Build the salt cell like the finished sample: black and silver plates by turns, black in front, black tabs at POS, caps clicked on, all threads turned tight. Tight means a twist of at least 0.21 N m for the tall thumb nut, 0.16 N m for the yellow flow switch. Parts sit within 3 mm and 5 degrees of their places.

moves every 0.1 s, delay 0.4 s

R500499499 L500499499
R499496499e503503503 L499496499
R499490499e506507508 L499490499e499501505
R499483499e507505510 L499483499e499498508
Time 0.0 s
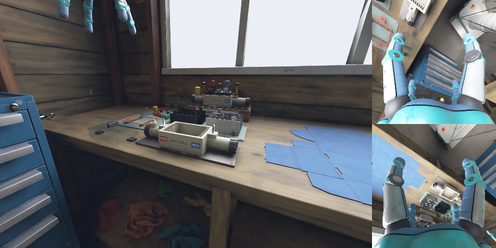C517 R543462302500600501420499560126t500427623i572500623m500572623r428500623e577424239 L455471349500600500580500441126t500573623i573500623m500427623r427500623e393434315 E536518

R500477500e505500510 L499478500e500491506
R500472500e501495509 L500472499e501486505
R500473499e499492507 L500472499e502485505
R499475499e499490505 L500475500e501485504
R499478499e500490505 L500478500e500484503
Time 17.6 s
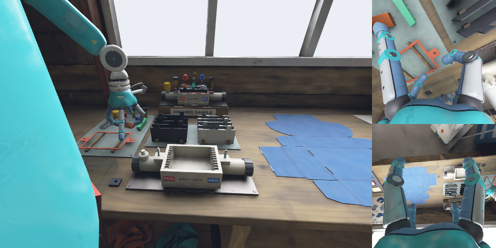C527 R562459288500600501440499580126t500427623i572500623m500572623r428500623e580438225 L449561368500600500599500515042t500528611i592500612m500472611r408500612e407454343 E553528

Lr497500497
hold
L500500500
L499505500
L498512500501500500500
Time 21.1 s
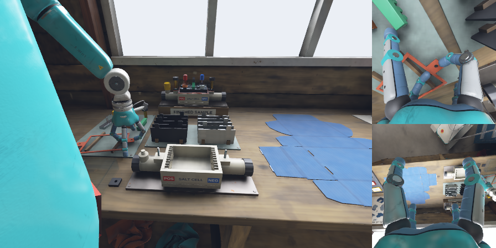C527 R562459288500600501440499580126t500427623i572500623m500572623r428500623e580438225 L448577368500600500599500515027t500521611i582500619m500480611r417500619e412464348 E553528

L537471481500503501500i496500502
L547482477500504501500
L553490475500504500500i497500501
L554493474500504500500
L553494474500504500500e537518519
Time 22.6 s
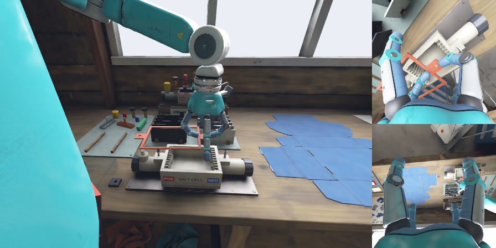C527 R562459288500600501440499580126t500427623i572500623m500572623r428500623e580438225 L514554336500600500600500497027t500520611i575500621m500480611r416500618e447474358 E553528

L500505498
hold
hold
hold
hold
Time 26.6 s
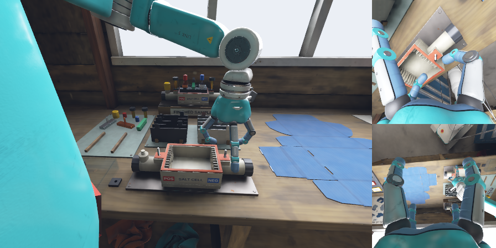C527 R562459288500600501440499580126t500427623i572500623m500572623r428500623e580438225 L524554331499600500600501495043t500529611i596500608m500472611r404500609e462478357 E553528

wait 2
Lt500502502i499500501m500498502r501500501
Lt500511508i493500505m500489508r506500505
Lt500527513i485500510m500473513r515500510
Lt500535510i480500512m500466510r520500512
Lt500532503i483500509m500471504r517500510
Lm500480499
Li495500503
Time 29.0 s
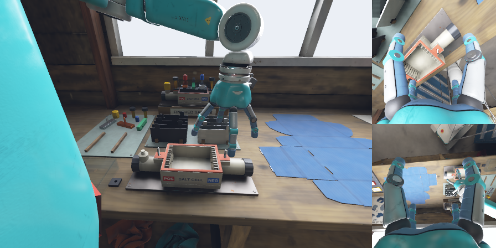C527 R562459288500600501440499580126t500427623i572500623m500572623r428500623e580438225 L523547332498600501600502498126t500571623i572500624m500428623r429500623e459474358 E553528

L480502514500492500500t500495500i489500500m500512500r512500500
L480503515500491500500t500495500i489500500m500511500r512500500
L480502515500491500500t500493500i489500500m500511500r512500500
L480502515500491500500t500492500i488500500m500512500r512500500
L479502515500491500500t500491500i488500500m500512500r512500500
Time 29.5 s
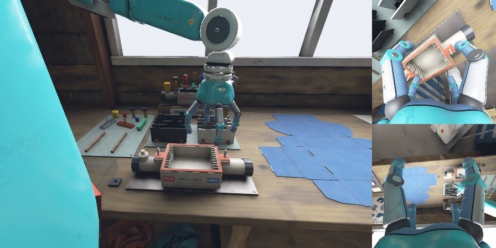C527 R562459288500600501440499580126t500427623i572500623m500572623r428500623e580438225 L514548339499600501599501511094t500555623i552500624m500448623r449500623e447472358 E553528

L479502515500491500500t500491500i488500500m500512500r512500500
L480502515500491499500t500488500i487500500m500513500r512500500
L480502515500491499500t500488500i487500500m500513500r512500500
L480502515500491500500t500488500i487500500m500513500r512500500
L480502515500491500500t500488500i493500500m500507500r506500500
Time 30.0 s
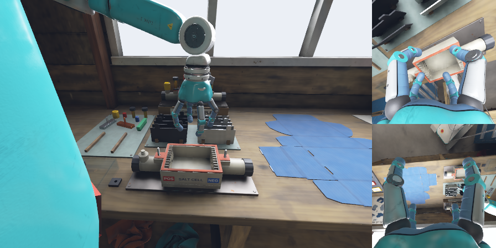C527 R562459288500600501440499580126t500427623i572500623m500572623r428500623e580438225 L503550347499600500596501528066t500544623i536500624m500465624r467500623e436469357 E553528

L480502515500492500500t500488500i493500499m500506499r505500499
L480502515500492500500t500492500i497500499m500503499
L480502514500491500500t500497498i491500497m500509497r508500497
L482502513500492500500t500497500i499500500m500501500r501500500
L483502513501493500500t500498499i498500499m500502499r502500499
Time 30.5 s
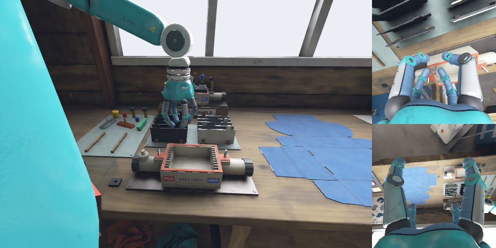C527 R562459288500600501440499580126t500427623i572500623m500572623r428500623e580438225 L494551355500600500591500543034t500527623i520500624m500480624r481500624e428467355 E553528

L485502512501493500500t500494498i495500497m500505497r505500497
L486501510500494500500t500501500i501500500m500499500r499500500
L487500508500495499500t500498499i497500499m500503499r503500499
L488500508500495499500t500496499i493500498m500506498r506500498
L490501507500496500500t500493497i490500495m500510495r510500495
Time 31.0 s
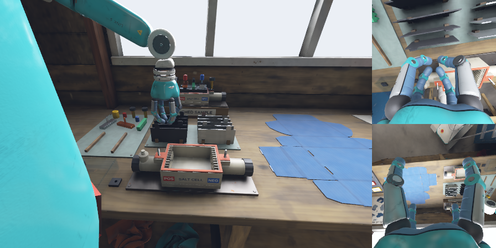C527 R562459288500600501440499580126t500427623i572500623m500572623r428500623e580438225 L484553363500600500583500556020t500519623i515500622m500485622r485500622e421464353 E553528

L492500506500496500500t500501502i506500503m500495503r495500503
L494500504500497500500i509500504
L495500503500498500500
L496499502m500496501
L497499501500499500500
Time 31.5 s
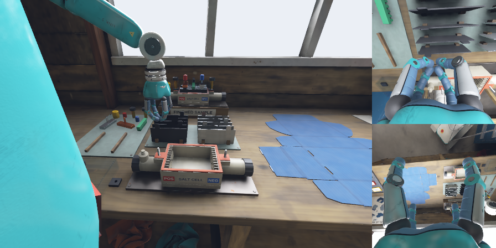C527 R562459288500600501440499580126t500427623i572500623m500572623r428500623e580438225 L477555368500600500577500564007t500512620i507500619m500492619r493500619e417462351 E553528

Lr499500500
hold
hold
L498503500
L497507500
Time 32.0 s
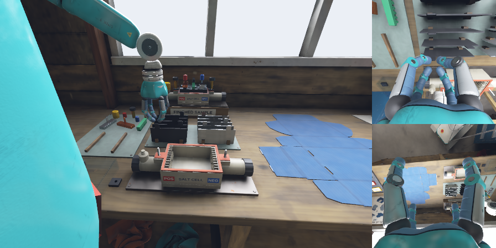C527 R562459288500600501440499580126t500427623i572500623m500572623r428500623e580438225 L475555370500600500575500566019t500516623i516500623m500484623r485500623e417462350 E553528

L497510500
L498511500
L498510499e504502502
L499507499
hold
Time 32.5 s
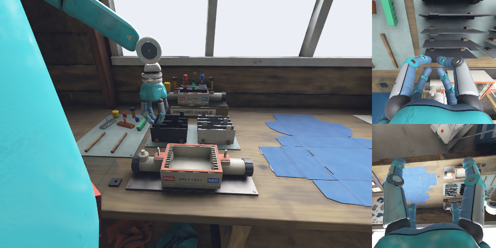C527 R562459288500600501440499580126t500427623i572500623m500572623r428500623e580438225 L474557370500600500575500567019t500516623i516500623m500484623r484500623e417463351 E553528

hold
Lt500496500i495500500m500504500r504500500
Lt500495500m500505500r505500500
Lt500495500i494500500m500505500r505500500
Lt500495500i494500500m500506500r506500500
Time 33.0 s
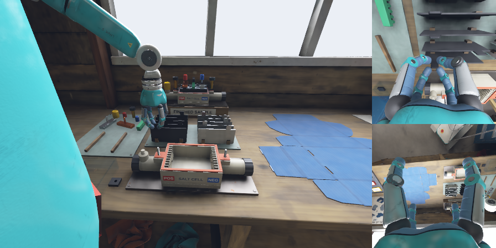C527 R562459288500600501440499580126t500427623i572500623m500572623r428500623e580438225 L474561370500600500575500567019t500516623i516500623m500484623r484500623e418464351 E553528

Lt500495500i494500500m500506500r505500500
Lt500495500i494500500m500506500r506500500
Lt500499499i497500498m500503498r503500498
Lt500489493i483500489m500517489r517500489
Lt500480484i470500475m500529476r529500476
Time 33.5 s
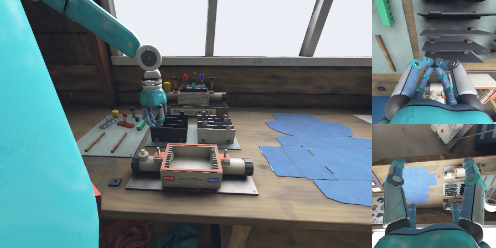C527 R562459288500600501440499580126t500427623i572500623m500572623r428500623e580438225 L474561370500600500575500567007t500510623i510500624m500489624r490500624e418464351 E553528

Lt500475480i465500467m500534468r534500468
Lr533500469
Lt500477482i466500469m500533470r533500470
hold
hold
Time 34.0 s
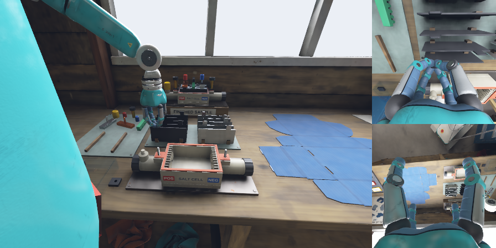C527 R562459288500600501440499580126t500427623i572500623m500572623r428500623e580438225 L474561370500600500575500567000t500507622i507500623m500493622r493500622e418464351 E553528

L499491500
L500482499
L502471495
L504464488
L510467473
L516475459
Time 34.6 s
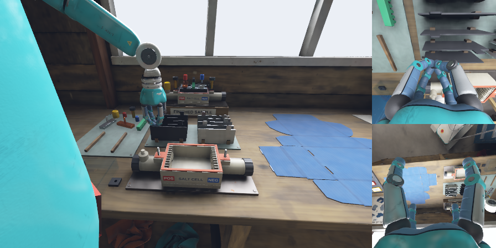C527 R562459288500600501440499580126t500427623i572500623m500572623r428500623e580438225 L474559370500600500575500566000t500506622i506500623m500493622r493500622e418463351 E553528

L519481451
L521483448499500499500
L522483447
L520484448
L518488453
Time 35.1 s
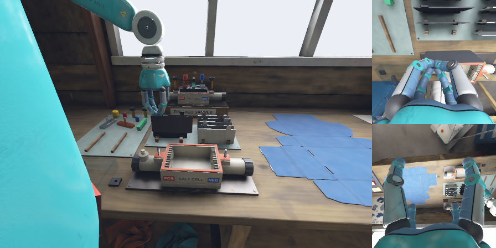C527 R562459288500600501440499580126t500427623i572500623m500572623r428500623e580438225 L479544356500600501575499567000t500506622i506500623m500493622r493500622e415457349 E553528

L516496459e529511512
L512509471
L507519483
L502518492
L500511497500500499500
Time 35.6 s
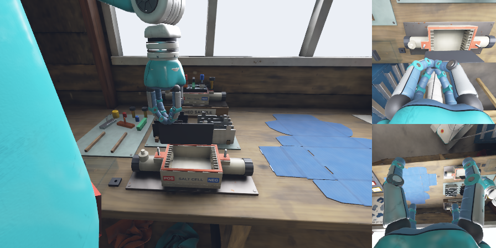C527 R562459288500600501440499580126t500427623i572500623m500572623r428500623e580438225 L490537329502600500575499567000t500506622i506500623m500493622r493500622e423460353 E553528

L499505499
hold
hold
hold
hold
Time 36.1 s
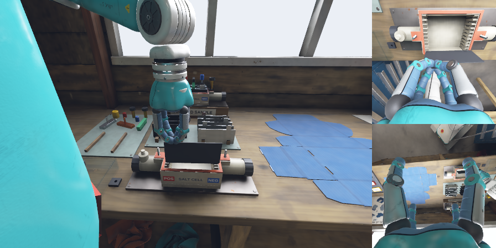C527 R562459288500600501440499580126t500427623i572500623m500572623r428500623e580438225 L493545322502600499575499567000t500506622i506500622m500493622r493500622e432468356 E553528

L498500500500501500500
L496502499499502500500
L497504499
L498505499
L500505500
L500505500
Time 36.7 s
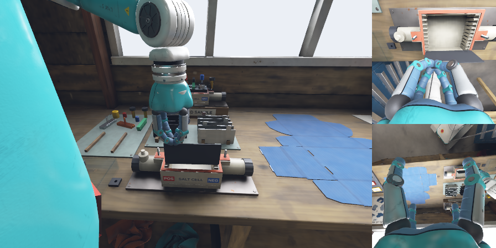C527 R562459288500600501440499580126t500427623i572500623m500572623r428500623e580438225 L493546322502600499575499566000t500506622i506500622m500493622r493500622e432468356 E553528

L499508499
L499512499
L500515499
L501516500
L500514500
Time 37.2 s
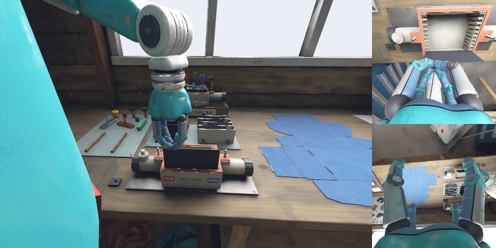C527 R562459288500600501440499580126t500427623i572500623m500572623r428500623e580438225 L492550322502600498576500565000t500506622i506500622m500493622r493500622e432470356 E553528

L500509499t500482488i472500478m500527479r527500479
L500504500t500494496i489500494m500510494r510500494
L500500502t500501500i501500500m500499500r499500500
Lt500502500i502500500m500498500r498500500
Lt500503500i503500500m500497500r497500500
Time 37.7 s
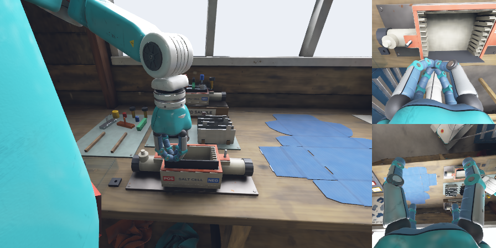C527 R562459288500600501440499580126t500427623i572500623m500572623r428500623e580438225 L492558322502600498576500565000t500506622i506500623m500493622r493500622e434475357 E553528

Lt500504500i504500500m500497500r497500500
Lt500509500i509500500m500492500r492500500
Lt500507501m500491500r491500500
Lm500494500
L499497499m500498500r497500500
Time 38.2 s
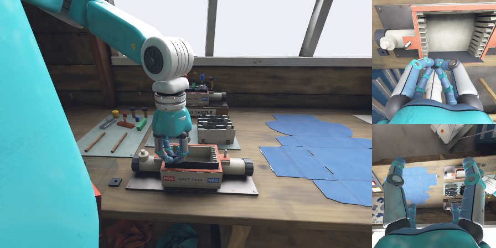C527 R562459288500600501440499580126t500427623i572500623m500572623r428500623e580438225 L493558323502600498576500565008t500511622i510500623m500489623r489500623e434476357 E553528

L499491499
L500485500r501500500
L505483505
L512484512e506490501
L524491523e514494503
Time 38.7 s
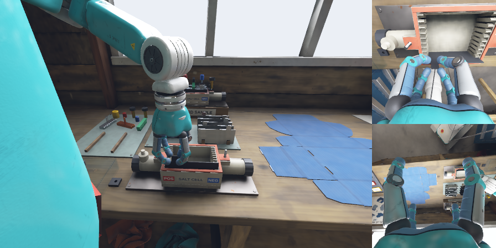C527 R562459288500600501440499580126t500427623i572500623m500572623r428500623e580438225 L493557323502600498576500565022t500518623i518500623m500482623r481500623e433475357 E553528

L534499533500500501500t500498500i498500500m500502500r502500500
L539502538t500496498i495500498m500504498r504500498
L542502541501499500500t500499500i499500500m500501500r501500500
L542502541m500500501r500500501
L541501540i501500501
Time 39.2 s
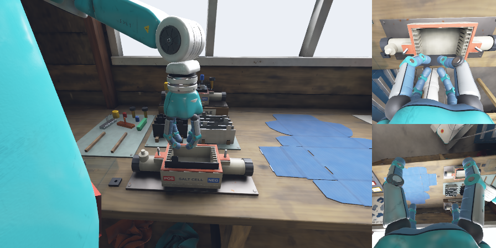C527 R562459288500600501440499580126t500427623i572500623m500572623r428500623e580438225 L500551331502600498576500565022t500518623i518500623m500482623r482500623e436471357 E553528

L540501539501500500500
L537501536
L531501530501499500500
L523501524e525504495
L515499516e517501496
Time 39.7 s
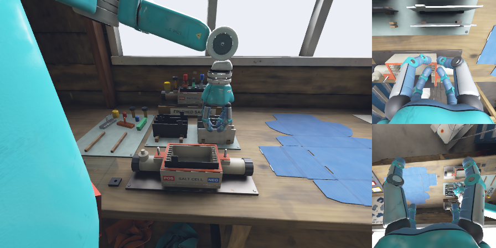C527 R562459288500600501440499580126t500427623i572500623m500572623r428500623e580438225 L523553353501600499575500566019t500516623i516500623m500483623r483500623e452476358 E553528

L509499509e511500498
L504499503501500500500e506501499
L501498501
hold
hold
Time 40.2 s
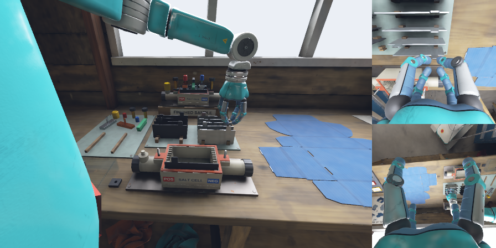C527 R562459288500600501440499580126t500427623i572500623m500572623r428500623e580438225 L536555366500600499575501567019t500516623i516500623m500484623r484500623e467480356 E553528

hold
L499499500
hold
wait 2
L498498499
hold
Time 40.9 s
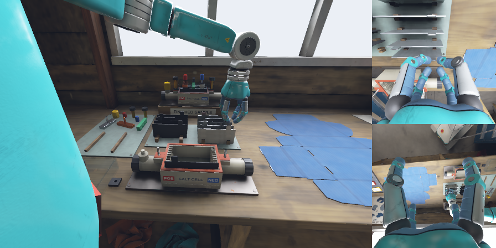C527 R562459288500600501440499580126t500427623i572500623m500572623r428500623e580438225 L537555367500600500575500567019t500516623i516500623m500484623r484500623e469480356 E553528

hold
hold
L498503499
L497508498
L496511498
L497511499
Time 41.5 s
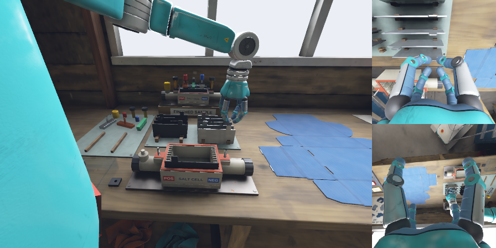C527 R562459288500600501440499580126t500427623i572500623m500572623r428500623e580438225 L537555367500600500575500567019t500516623i516500623m500484623r484500623e468480356 E553528

L499509499
L499506499
L499503500
hold
hold
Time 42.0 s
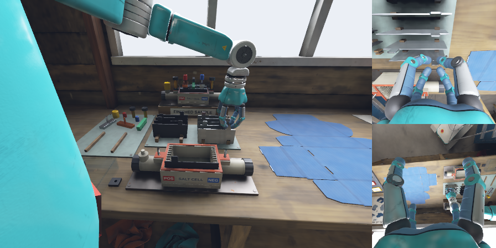C527 R562459288500600501440499580126t500427623i572500623m500572623r428500623e580438225 L536560366500600500575500567019t500516623i516500623m500484623r484500623e468482355 E553528

L500498499t500496500i496500500m500505500r505500500
Lt500495500i495500500
Lt500495500i495500500m500506500r506500500
Lt500495500i495500500m500506500r506500500
Lt500495500i495500500m500506500r506500500
Lt500495500i494500500m500506500r506500500
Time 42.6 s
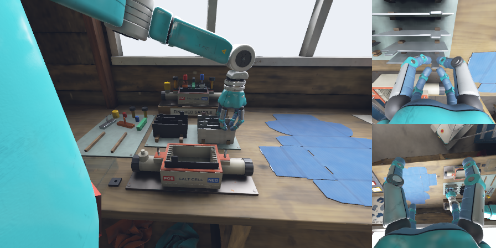C527 R562459288500600501440499580126t500427623i572500623m500572623r428500623e580438225 L536561366500600500575500567016t500514623i515500623m500485624r485500624e468483355 E553528

Lt500500499i494500499m500502499r502500499
Lt500490494i485500491m500516490r516500490
Lt500480486i473500478m500529477r529500477
Lt500473479i466500466m500536466r536500466
Lt500475480i467500468m500535467r535500467
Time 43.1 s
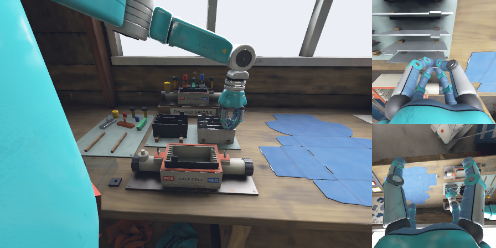C527 R562459288500600501440499580126t500427623i572500623m500572623r428500623e580438225 L536561366500600500575500567005t500509624i509500624m500491625r491500625e468483355 E553528

Lt500476481i468500469m500534468r534500468
Li468500470
hold
hold
L499491500
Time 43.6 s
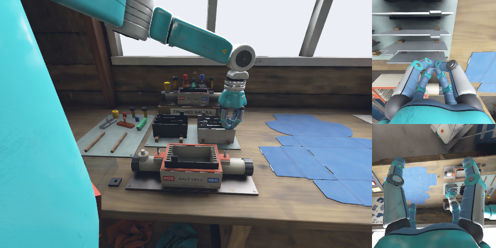C527 R562459288500600501440499580126t500427623i572500623m500572623r428500623e580438225 L536562366500600500575500567000t500506622i506500622m500494623r493500623e468483355 E553528

L499483499
L497474495
L493471489
L486473475
L479477462
L474479455
L473478452
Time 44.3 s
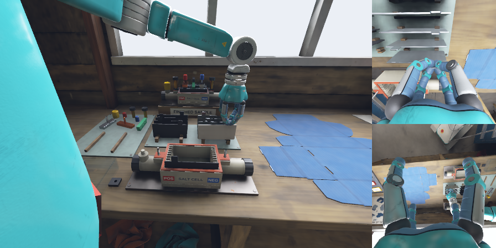C527 R562459288500600501440499580126t500427623i572500623m500572623r428500623e580438225 L535556365500600500575500567000t500506622i506500622m500494623r494500623e467480356 E553528

L474478451499500501500
L474479453
L476485458
L480494464
L487507475e502502500
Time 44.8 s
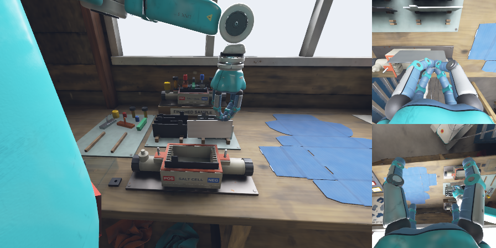C527 R562459288500600501440499580126t500427623i572500623m500572623r428500623e580438225 L525543346500600500575499566000t500506622i506500622m500494623r494500623e455472358 E553528

L492518485
L496517492
L498511497
L499505499
hold
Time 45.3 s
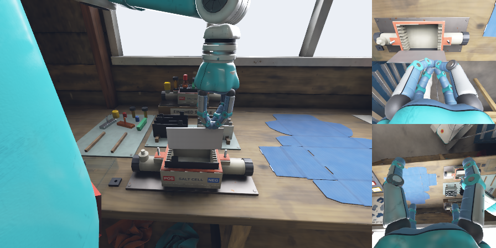C527 R562459288500600501440499580126t500427623i572500623m500572623r428500623e580438225 L513540325500600500575500567000t500506622i506500622m500494623r494500623e452470358 E553528

hold
hold
hold
L500500499498500501500
L500502499497500502500
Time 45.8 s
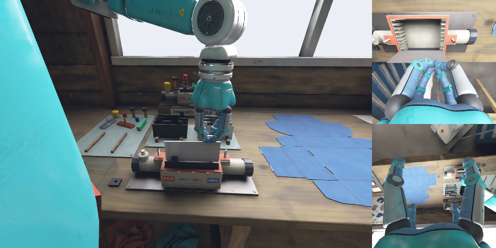C527 R562459288500600501440499580126t500427623i572500623m500572623r428500623e580438225 L513545324500600499575501567000t500506622i506500622m500494623r494500623e452472358 E553528

L500504499
L500506499
L499506499
L499505500
L499508500
L500512500
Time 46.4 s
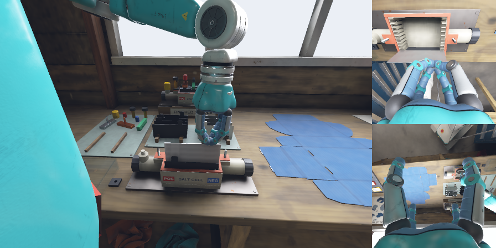C527 R562459288500600501440499580126t500427623i572500623m500572623r428500623e580438225 L513547323498600497575504566000t500506622i506500622m500494623r494500623e452473358 E553528

L499516499
L499517499
L499513500t500477482i467500469m499534468
L499508500t500482487i473500478m499528478r528500478
L499503500t500494496i490500494m500511494r511500494
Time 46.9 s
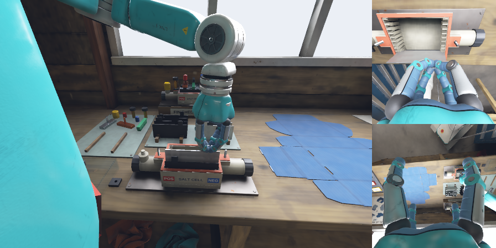C527 R562459288500600501440499580126t500427623i572500623m500572623r428500623e580438225 L513554323498600497575504566000t500506622i506500622m500494623r494500623e453478358 E553528

L500500501t500501500i501500500m500499500r499500500
Lt500502500i502500500m500498500r498500500
Lt500503499i502500499m500497499r497500499
Lt500503499i503500499m500497499r497500499
Lt500509501i509500500m500491500r491500500
